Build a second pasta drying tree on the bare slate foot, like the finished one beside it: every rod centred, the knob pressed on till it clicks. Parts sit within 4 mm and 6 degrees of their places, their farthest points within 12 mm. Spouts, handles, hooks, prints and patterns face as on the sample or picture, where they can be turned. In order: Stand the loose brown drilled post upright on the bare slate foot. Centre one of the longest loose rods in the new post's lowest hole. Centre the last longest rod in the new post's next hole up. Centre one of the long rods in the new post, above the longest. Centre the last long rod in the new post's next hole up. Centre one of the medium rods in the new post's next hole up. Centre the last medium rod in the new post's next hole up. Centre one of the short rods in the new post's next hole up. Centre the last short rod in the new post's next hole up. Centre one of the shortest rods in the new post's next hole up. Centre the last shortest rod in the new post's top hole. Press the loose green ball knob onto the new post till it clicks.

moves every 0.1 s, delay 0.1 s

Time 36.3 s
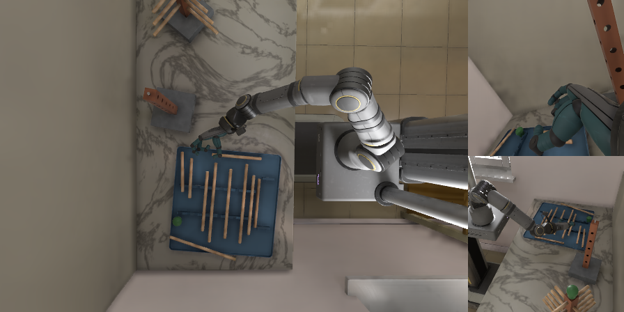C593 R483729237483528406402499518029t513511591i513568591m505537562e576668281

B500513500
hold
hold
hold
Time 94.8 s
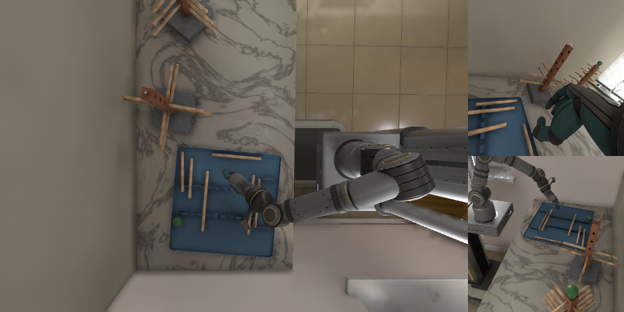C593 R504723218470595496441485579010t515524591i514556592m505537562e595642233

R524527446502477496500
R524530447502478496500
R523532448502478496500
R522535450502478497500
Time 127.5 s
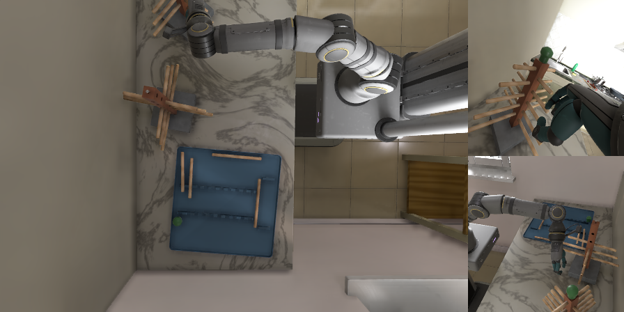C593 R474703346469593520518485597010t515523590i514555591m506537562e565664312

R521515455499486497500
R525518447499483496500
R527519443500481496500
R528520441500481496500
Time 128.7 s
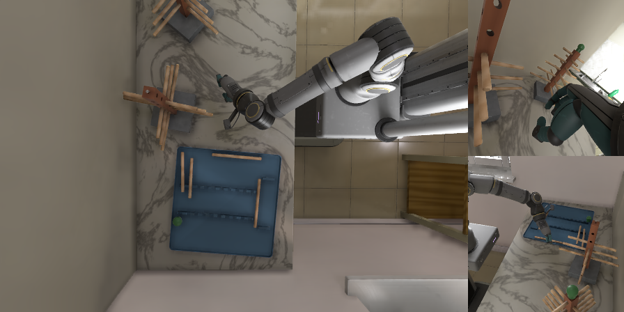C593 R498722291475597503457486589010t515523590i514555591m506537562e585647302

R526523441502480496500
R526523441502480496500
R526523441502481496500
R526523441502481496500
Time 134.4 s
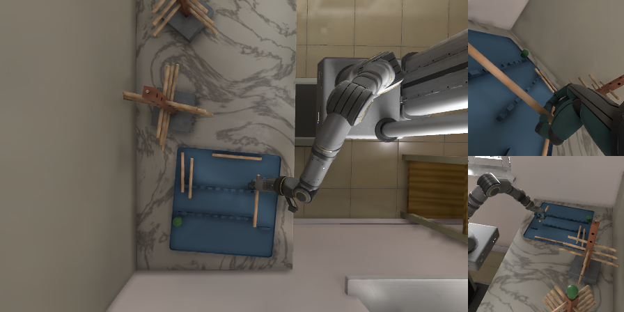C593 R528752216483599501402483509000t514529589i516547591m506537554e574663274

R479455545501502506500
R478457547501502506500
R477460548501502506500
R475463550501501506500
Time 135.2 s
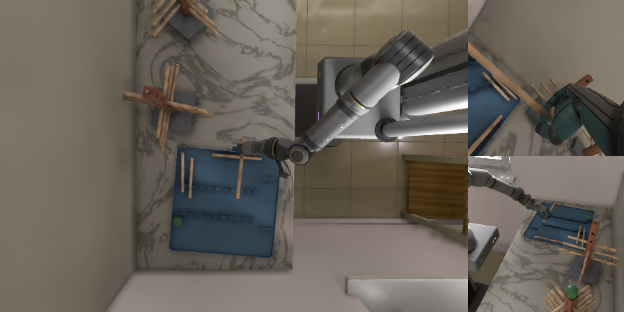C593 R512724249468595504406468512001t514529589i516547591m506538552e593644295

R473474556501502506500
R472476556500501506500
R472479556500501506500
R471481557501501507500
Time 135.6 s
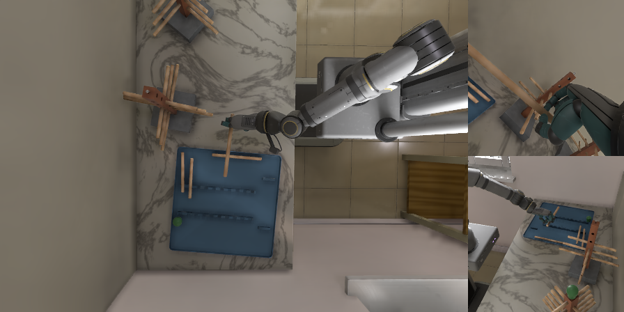C593 R502715268461592505409461513001t514529589i516547591m506538552e601641299

R470483558501501507500
R470486558501501507500
R469488558501501506500
R469491559501502506500
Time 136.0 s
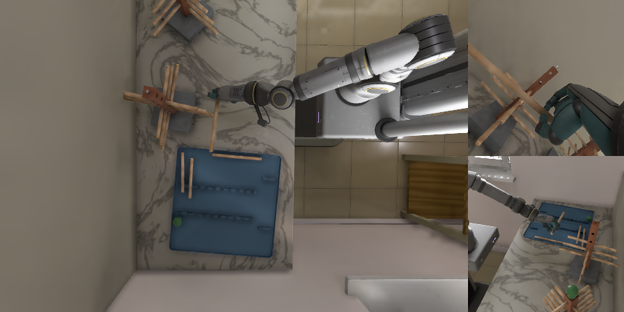C593 R492710288454589506412454513001t514529589i516547591m506538552e602640302

R468494559501502506500
R468497559501501507500
R468500558501501507500e475510526
R467503558501501507500
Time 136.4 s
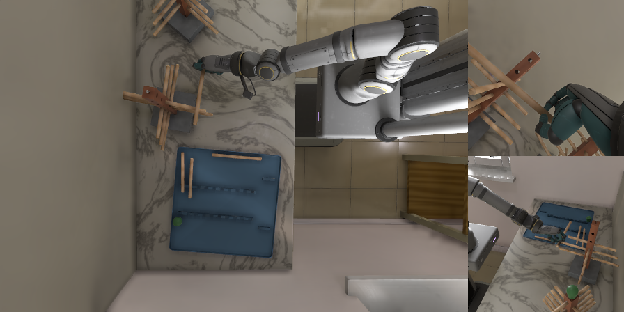C593 R481708308448585508416447514001t514529589i516547591m506538552e596642306

R466506557501501507500
R465509555501501507500
R464514552501501507500
R465517544501501506500
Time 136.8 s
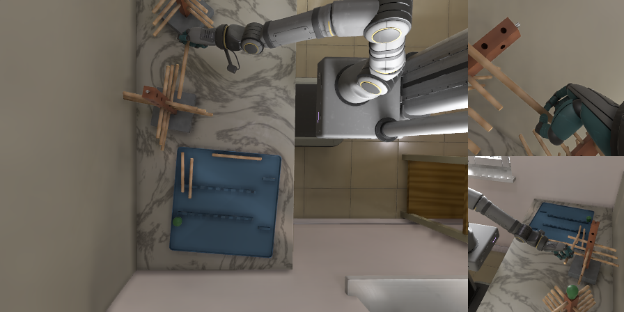C593 R469710328442581510421441515001t514529589i516547591m506538552e587647317

R466519532501501506500
R472517515
R480512498500500503500
R488506488500500502500
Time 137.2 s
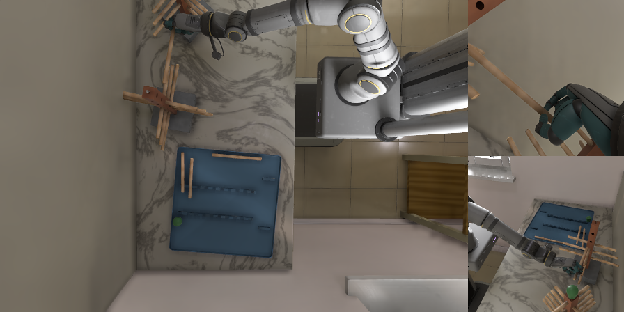C593 R458716338437577511424436515001t514529589i516547591m506538552e577657327

R494502486t504516491
R497500490
hold
hold
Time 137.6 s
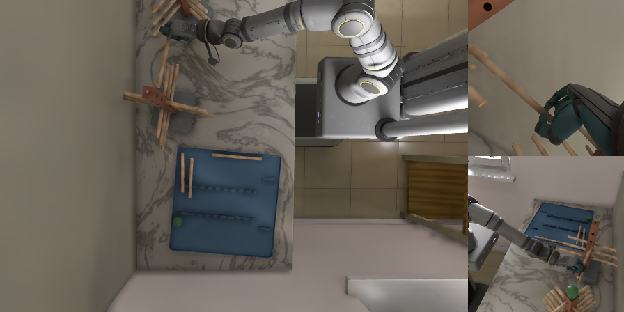C593 R455717334436576511425435515001t515529589i516547591m506538552e573659326

hold
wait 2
R501500500
R501500499
hold
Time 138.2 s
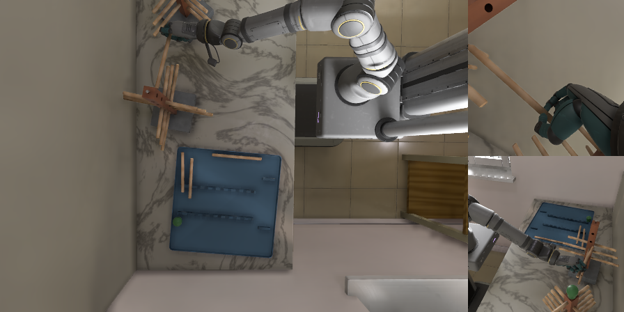C593 R455717334436576511425435515001t515529589i516547591m506538552e573659325

hold
hold
R499501498498498501500
R499501496496495501500
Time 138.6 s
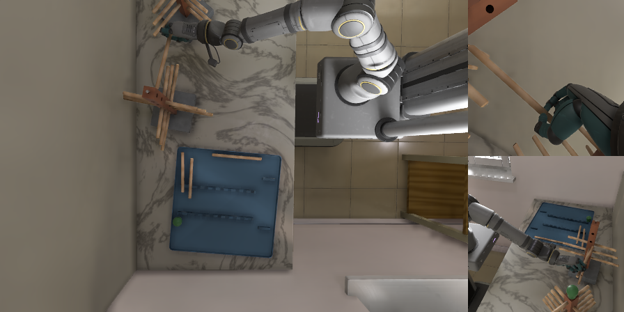C593 R456717334436576511425435515001t515529589i516547591m506538552e573659325

R499501494494493501500
R499501494494493501500
R499500494495495501500
R499500495
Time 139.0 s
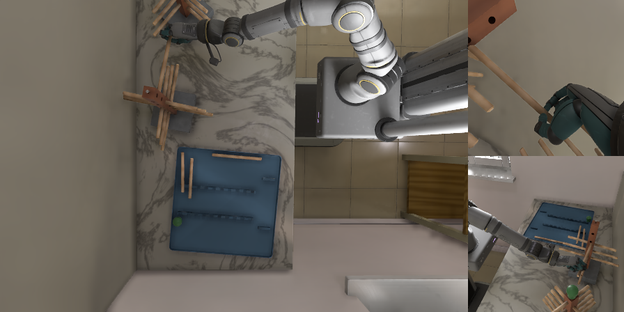C593 R455717331435576501425435514001t515529589i516547591m506538552e574661329

R500500495
R500500496
R499499496
R499499495
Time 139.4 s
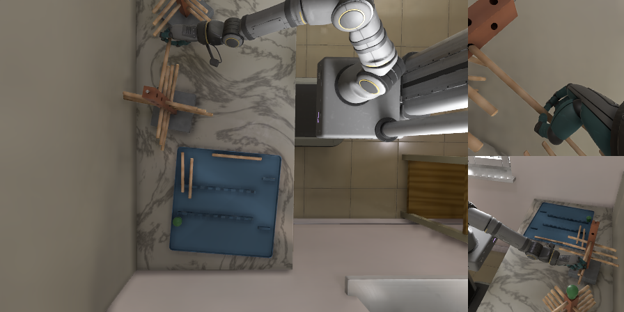C593 R455717329434575499425435514001t516529589i516547591m506538552e574662330

R499500494
R499500494
hold
hold
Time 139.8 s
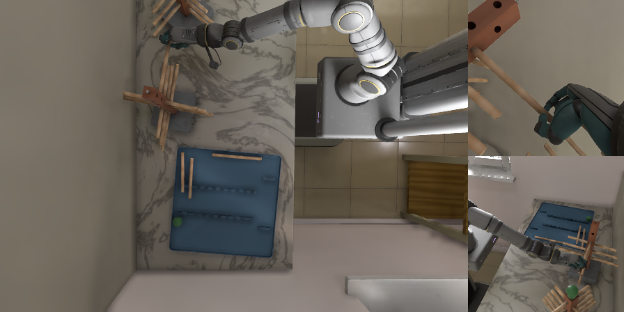C593 R455718328434575499425435514001t515529589i516547591m506538552e574661329

hold
hold
R498499487501500500500
R496499474
R494499460
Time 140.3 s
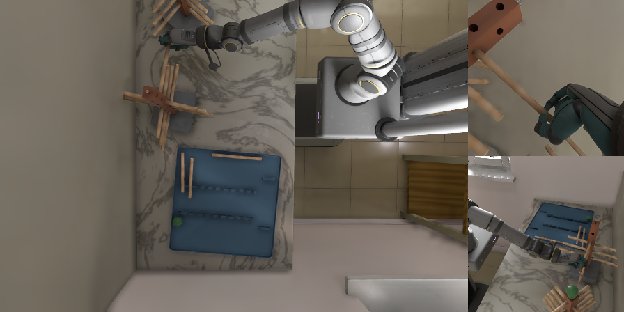C593 R454717325434575499425435513001t515529589i516547591m506538552e573661328

R493499454501500500500
R494499454
R495499459
R496499468501501500500
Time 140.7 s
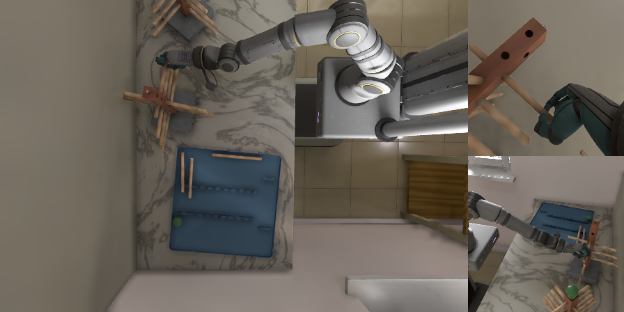C593 R452717310434575500425435513001t516529589i516547591m506538552e570660319

R496499475
R497499483
R498500489
R500500494
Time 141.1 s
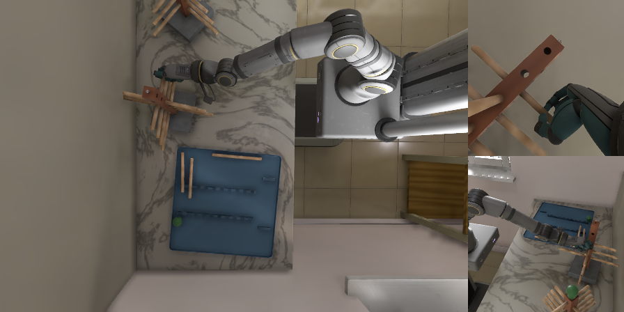C593 R450717302434575501425435513001t516529589i516547591m506538552e568660313

hold
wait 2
R500500502
hold
hold
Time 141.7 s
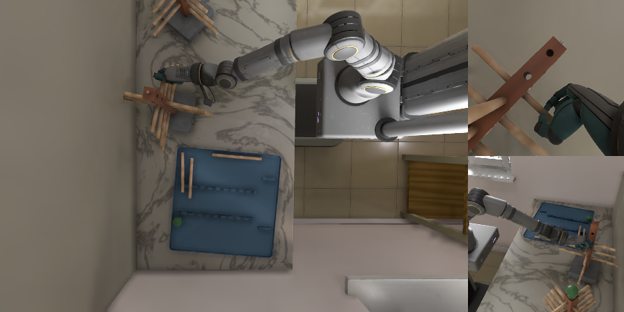C593 R450717300434575501425435513001t516529589i516547591m506538552e568660312

R500499502
hold
hold
hold
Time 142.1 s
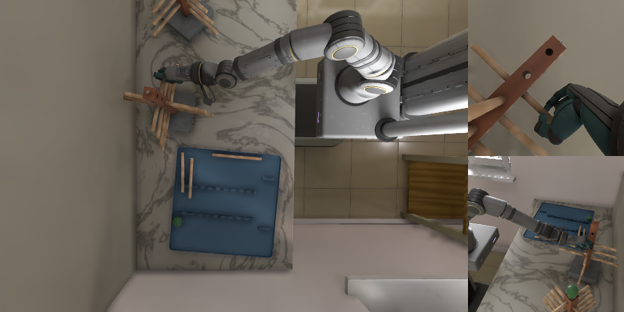C593 R450717301434575501425435513001t516529589i516547591m506538552e568660313

Rt502512494i503487491
Rt501504498i501495497
Rt500499500i500501500
Rt500499500
Rt500498500i500502500
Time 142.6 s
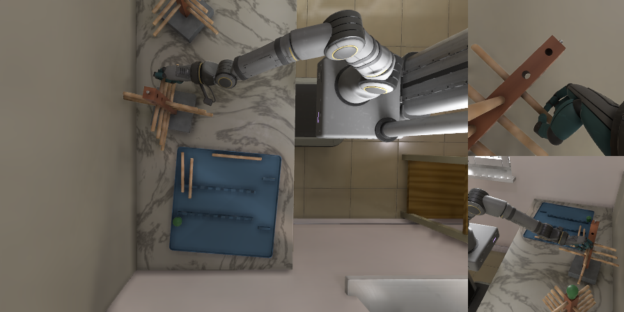C593 R450717301434575501425435513002t516528590i516548591m506538552e568660313

Rt500498500i500502500
Rt499495500i499506500m500500502
Ri499506500m500499505
Rt499498501
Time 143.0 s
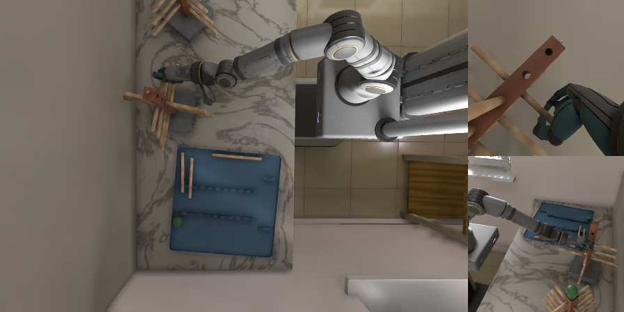C593 R450717301434575501425435513007t515525590i515551592m506538553e568660313

Rm500500505
R502498501m500500505e502499504
R512490503500499499500t500501500
R525481503501497498500m500499503
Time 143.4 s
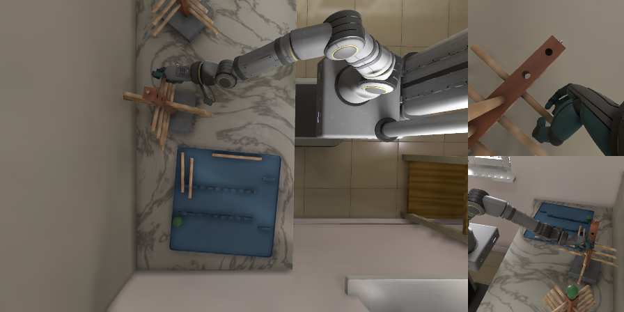C593 R450717301434575501425435513011t515523591i515556592m506537559e568660313

R539478498502491496500
R549482489504486493500
R552494479506482491500
R552504470507480490500
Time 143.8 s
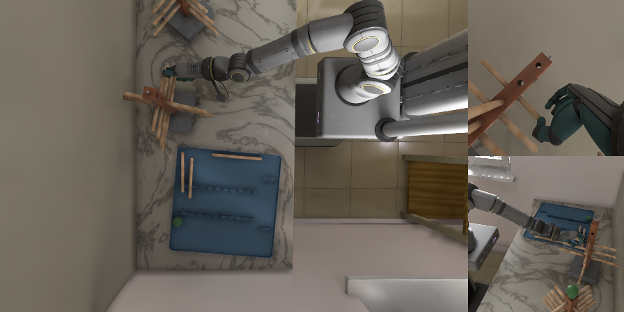C593 R462711300437578498422438505010t515523591i515556592m506536562e578652315

R549513464508479490500
R546518460508479490500
R543521458509479491500
R542524457509479491500
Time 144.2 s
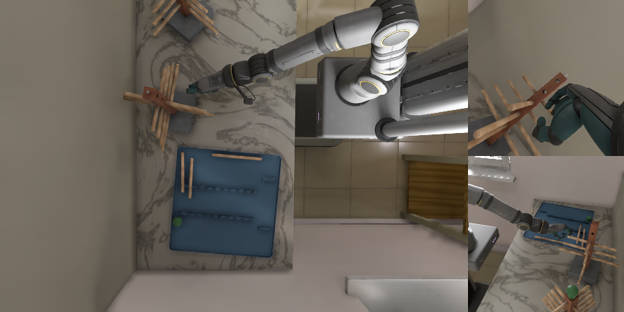C593 R479714288448585491417447480010t515523591i515556592m506536562e589646315

R540525457510479492500
R539527457510479493500
R537528456510479494500
R537529456510479494500
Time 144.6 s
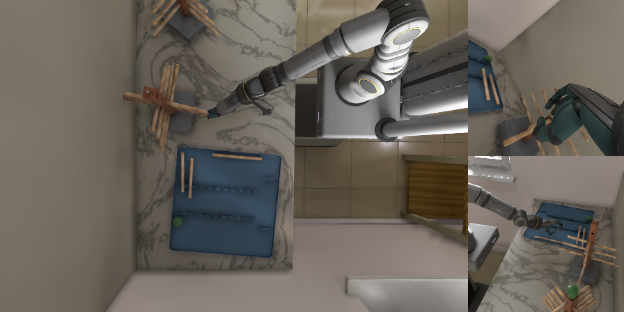C593 R492721275457590490420457458010t515524591i515556592m506536562e592645315

R536530456511480495500
R536531456511480495500
R535533457511480496500
R534534458511479497500
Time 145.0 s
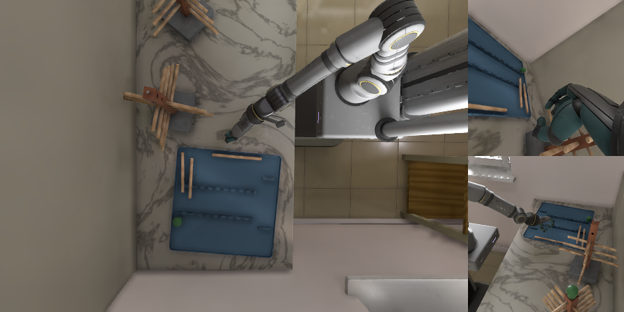C593 R507733258466594493433471432010t515524591i515556592m506536562e589645312

R533536458512479498500
R532538459512479499500
R531541461512480500500
R529542464511480500500
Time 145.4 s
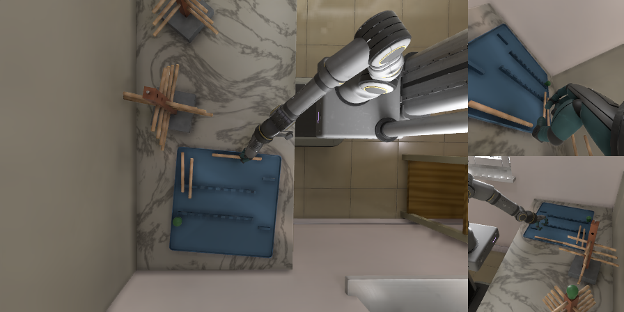C593 R519746243470595499452484414010t515524591i514556592m506536562e583648304

R524541470510482501500
R519538477509485501500
R512531485507488501500
R508525491505491501500
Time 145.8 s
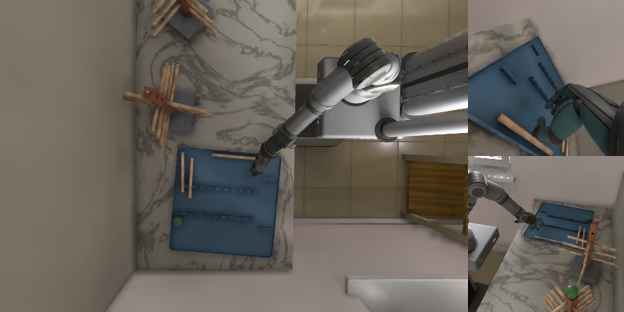C593 R527760232469595504472495404010t515524591i515556592m506536562e576653293

R503517496503494501500
R502512498502496501500
R500506500
hold
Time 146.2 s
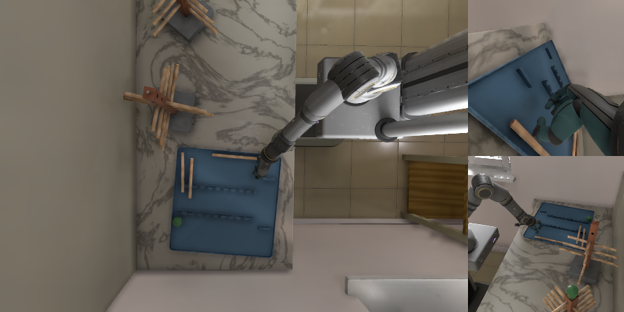C593 R529767229468594506481500402010t515524591i515556592m506536562e573657288

hold
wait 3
R501502508
R502505515
R502510519
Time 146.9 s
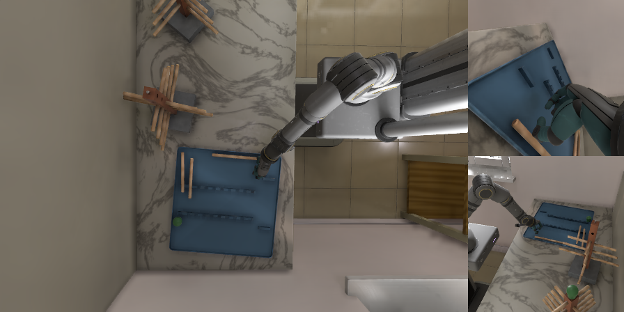C593 R529768230467594506481500402010t515524591i515556592m506536562e572658288

R502514518
R501515512
R500515506e490510502
R500510502
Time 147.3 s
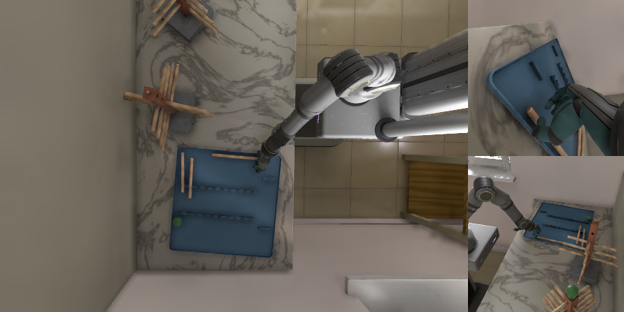C593 R530773235467594506481500402010t515524591i515556592m506536562e570659291

hold
R500502498
R499502495
R499503493
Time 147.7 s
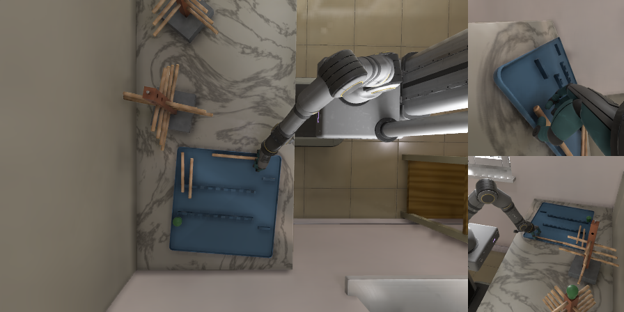C593 R530775235467594506481500402010t514524590i515556592m506536562e568661291

R499503492
R499502492
R499502492
R499502492
